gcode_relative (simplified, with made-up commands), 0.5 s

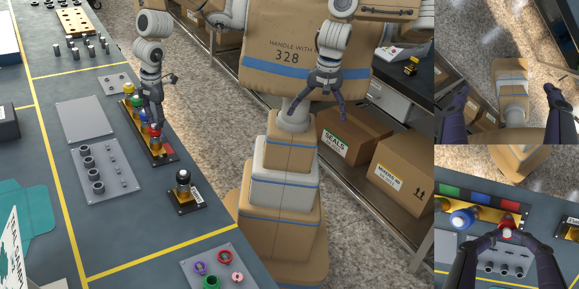R 305 -438 112, 0 0 -100, 69 72 0, 14, tips 0 -15 146, 0 16 146. L 282 32 193, 0 0 -100, 0 -100 0, 126, tips 0 75 146, 0 -74 147. Base. Camera 1257 -131 828, -77 -9 -63, -15 99 4

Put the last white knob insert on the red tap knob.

T1 G91 G1 X0.0 Y0.0 Z0.0 A0.0 B0.0 C0.0 S20.3
T1 M100 (thumb) 0.0 -10.8 2.2
T1 M100 (index) 0.0 13.9 3.0
